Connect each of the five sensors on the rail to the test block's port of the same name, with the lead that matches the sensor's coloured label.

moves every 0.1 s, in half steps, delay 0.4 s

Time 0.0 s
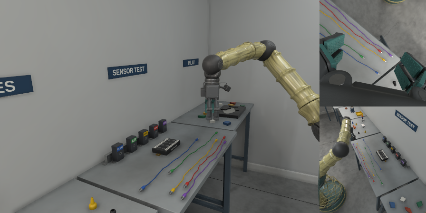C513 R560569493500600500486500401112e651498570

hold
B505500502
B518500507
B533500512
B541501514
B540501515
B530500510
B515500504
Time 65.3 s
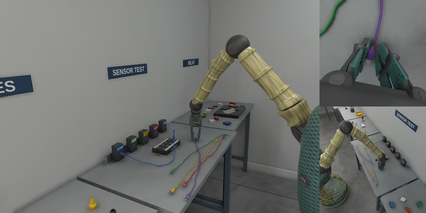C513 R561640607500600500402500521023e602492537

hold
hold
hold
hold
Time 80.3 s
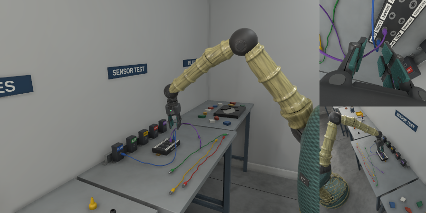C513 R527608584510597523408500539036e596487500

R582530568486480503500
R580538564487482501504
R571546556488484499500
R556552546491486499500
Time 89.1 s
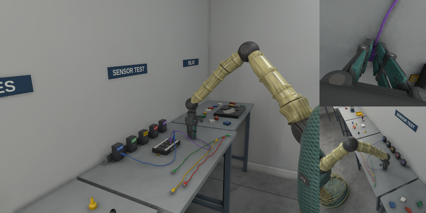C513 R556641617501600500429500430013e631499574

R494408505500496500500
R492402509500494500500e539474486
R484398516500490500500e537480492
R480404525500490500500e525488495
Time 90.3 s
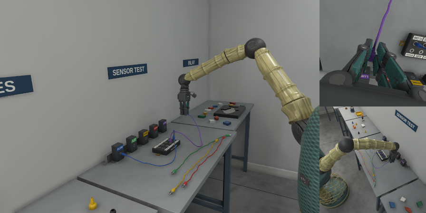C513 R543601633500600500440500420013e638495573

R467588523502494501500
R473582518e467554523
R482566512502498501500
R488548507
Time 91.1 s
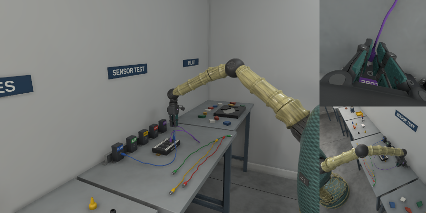C513 R526631650501600499449500414013e616522587

hold
hold
hold
hold
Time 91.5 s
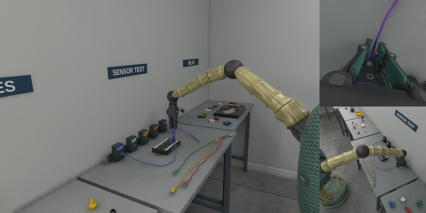C513 R526633650501600499449500414013e615524587

hold
hold
R485496494
R468496493
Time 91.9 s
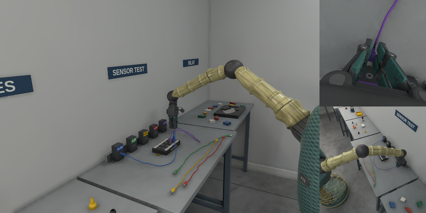C513 R526633650501600500449500414013e615524587

R469498496
R480498501
R487498505
R488498507
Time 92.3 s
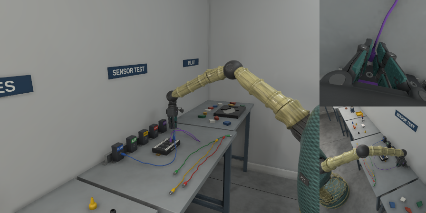C513 R523633650501600499449500414013e614525587

R489498505502500501500
R489498505
R489496505
R485498507
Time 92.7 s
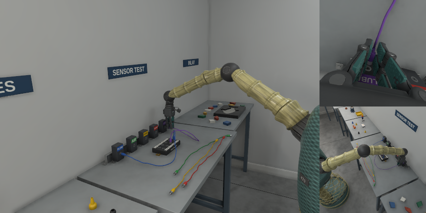C513 R519633651501600499449500414013e609528586

R485498507
R487498508
R488500507
R486500510
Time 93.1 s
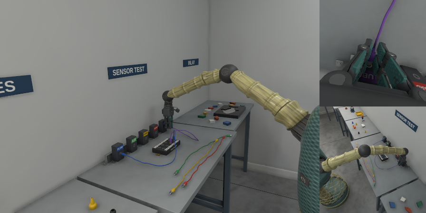C513 R517633652501600499449500414013e607530586

R486500510
R486500510
hold
hold
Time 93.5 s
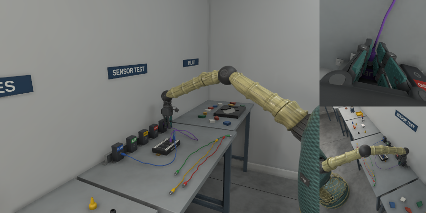C513 R516633653502600499449500414013e605533586

R495500504
R503500499
R504500498
hold
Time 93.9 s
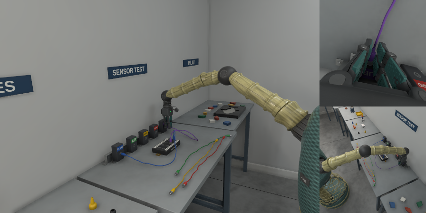C513 R516633653503600498449500414013e605533586

hold
hold
R504498498
R502498497
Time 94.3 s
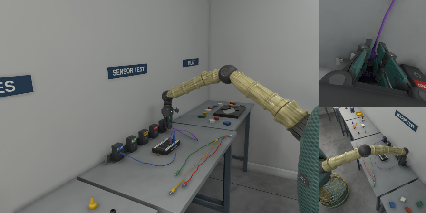C513 R516633653500600500448500414013e606531586

hold
hold
hold
hold
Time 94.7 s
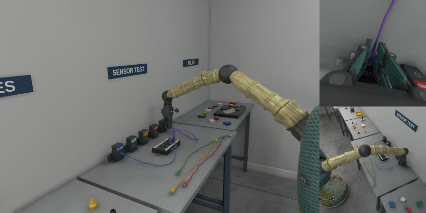C513 R516633653500600500449500414013e607530586

hold
hold
hold
R504498498498500499514
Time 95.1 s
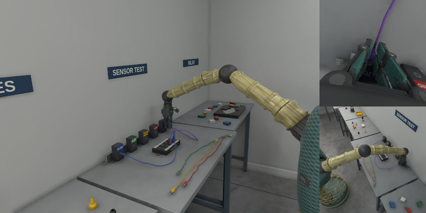C513 R516633653500600500449500414013e607530586

hold
hold
hold
hold
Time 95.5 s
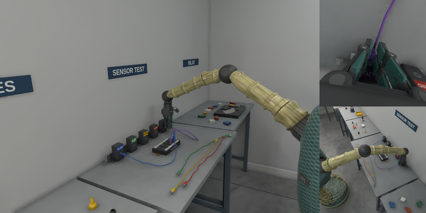C513 R516633653500600500449500414013e607530586

hold
hold
hold
R505464496
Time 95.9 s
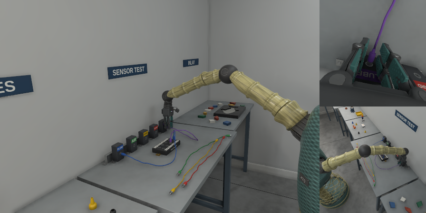C513 R516633653501600499449500414027e607531586

R513430492500502500500
R523412487502512501500
R533416484500522500503e539444486
R540428481500530500500e539446486
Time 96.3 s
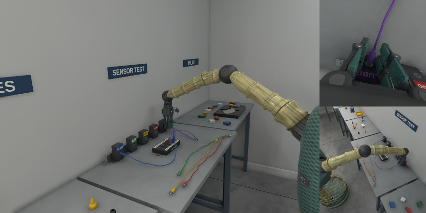C513 R517632652501600499449500414027e607531586

R544442482500536500503e537448482
R550454483500538500500e536450479
R553466486498538499500e536454479
R556478485498538499500e535454478
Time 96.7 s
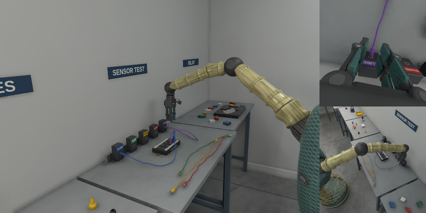C513 R522615650500600500439500421030e614519583

R557482484499538497503e533456477
R556486482499536497500e530460474
R554490481500536500500
R555496484500538500500
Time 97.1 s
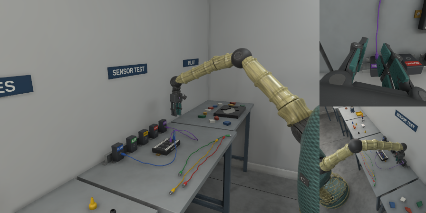C513 R533606646499600500419499442031e622508578

R555498484498538499504
R553500486498536499500
R552500485500536500500
R550500483500538500500
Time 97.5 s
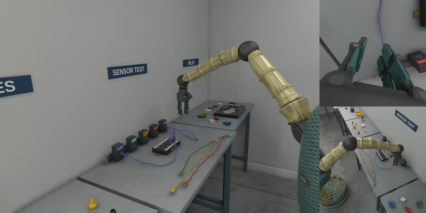C513 R545604643500600500406500467034e630498573

R550500483501538498503
R550502483499536497500
R549502485498536499500
R551502486500536500500
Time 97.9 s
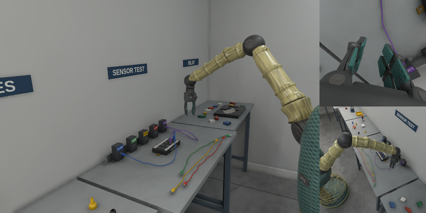C513 R557604639499600500400499495038e634491566

R552500485500536500503e487478452
R550500483500538500500e481478450
R550500483500538500500e488482458
R551502486500536500500e475486451
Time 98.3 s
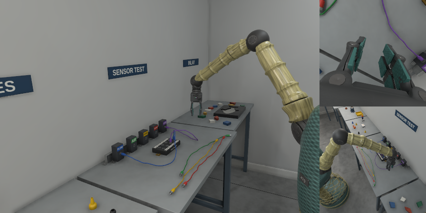C513 R568605636500600500403500524041e636485559

R551502486498536499504e471490451
R550502483499536497500
R552504485500538500500
R553506486500538500500
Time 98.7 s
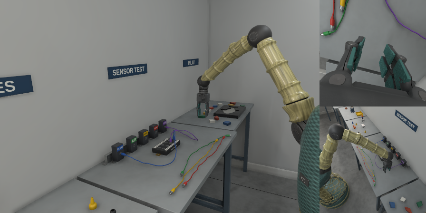C513 R579605633499600500414499551044e634480549

R555508484498536499503
R553512483500536500500
R555514484500538500500
R555516484498538499500
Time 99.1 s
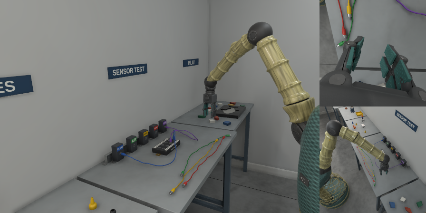C513 R591606629499600500432499573048e630478540

R555522484498536499503
R553530486501536498500
R552538485501536498500
R549546485500536500500
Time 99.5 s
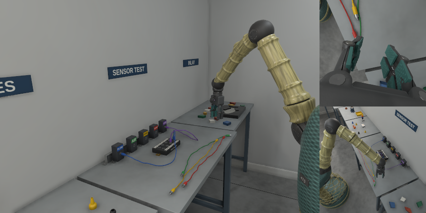C513 R603609626499600500455500589051e629476535

R545552487500536500500e491510520
R536550490500526500500
R525542493500514500500
R512524493
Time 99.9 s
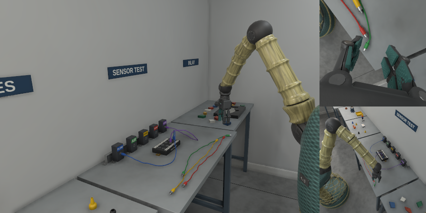C513 R614617622500600500482500598054e627477534

R504508498
R501500498
hold
hold
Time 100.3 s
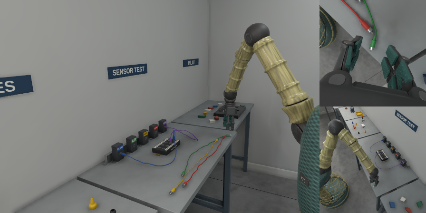C513 R621627620500600500499500600054e626479539

hold
hold
R501498498500502500500
hold
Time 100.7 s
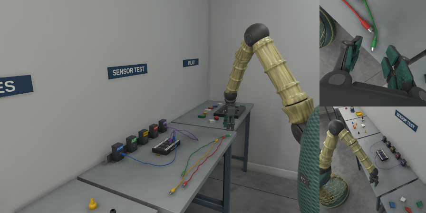C513 R622627620500600500499500600054e626479539

R503504499500498500479
R511522502500496500500
R518538505500494500479
R515546506500494500500
